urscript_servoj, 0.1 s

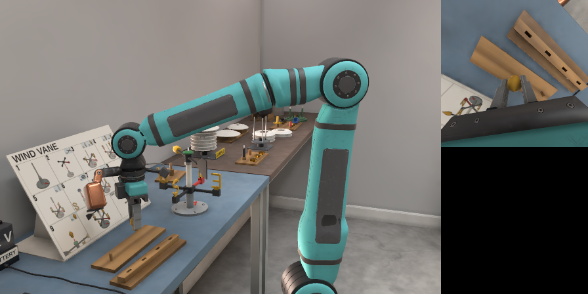R joints -32 -10 119 0 71 -23, 466 253 870, 0 0 -100, -82 57 0, 26. Camera -247 1070 1340, 47 -85 -24, -88 -48 -1
servoj([-0.5580, -0.1717, 2.0796, 0.0015, 1.2305, -0.4073])
rq_move(195)

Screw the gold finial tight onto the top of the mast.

servoj([-0.4717, -0.2246, 2.0477, 0.0015, 1.3173, -0.7814])
rq_move(217)
